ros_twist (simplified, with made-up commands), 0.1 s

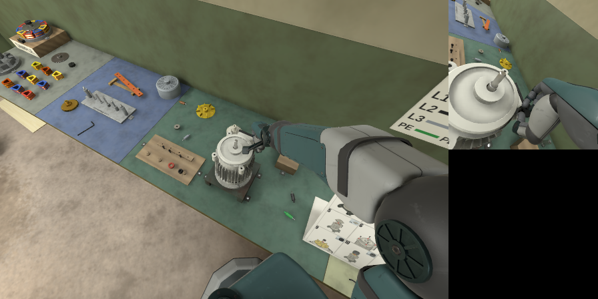R 284 510 1005, 0 0 -100, 42 91 0, 5, tips 17 33 107, 18 61 108, 7 44 74. Base. Head 58 58. Camera -24 232 1609, 28 45 -85, 85 -53 0

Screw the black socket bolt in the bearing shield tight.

twist: {linear: {x: 0.019, y: -0.016, z: 0.004}, angular: {x: -0.01, y: -0.01, z: -0.05}}
gripper: {position: 0.005}
thumb: {thumb_x: 0.000, thumb_y: 0.000, thumb_z: 0.000}
index: {index_x: 0.000, index_y: 0.000, index_z: 0.000}
middle: {middle_x: 0.000, middle_y: 0.000, middle_z: 0.000}
cmd_vel: {linear: {x: 0.000, y: 0.000}, angular: {z: 0.00}}
head: {pan: 0.00, tilt: 0.00}
